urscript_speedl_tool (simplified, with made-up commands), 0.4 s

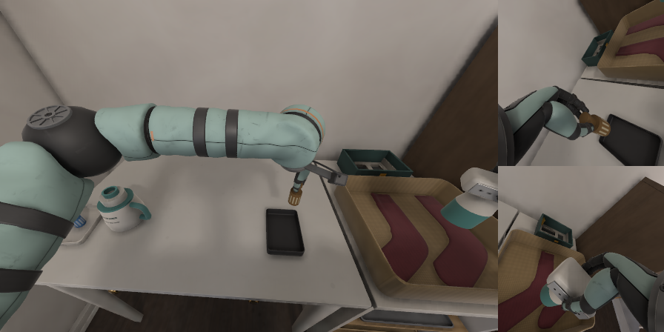R 466 222 216, 0 100 0, 65 0 76, 51, tips 13 7 104, 18 71 105, 4 71 105. L 122 293 297, 0 100 0, -47 0 -88, 15, tips 13 -25 104, 20 -54 105, 5 -53 105. Base. Head 0 26. Camera 522, 0 62 78, 100 0 0

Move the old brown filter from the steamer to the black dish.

right: speedl(in_tool([0.000, 0.000, 0.000, 0.00, 0.00, 0.00]), a=5)
right: rq_move(140)
right: set_thumb([0.000, 0.000, 0.000])
right: set_index([0.000, 0.000, 0.000])
right: set_middle([0.000, 0.000, 0.000])
left: speedl(in_tool([-0.003, 0.003, 0.108, 0.01, 0.02, 0.00]), a=5)
left: rq_move(255)
left: set_thumb([0.000, 0.000, 0.000])
left: set_index([0.000, 0.000, 0.000])
left: set_middle([0.000, 0.000, 0.000])
set_base([0.000, 0.000, 0.000])
set_head([0.00, 0.00])
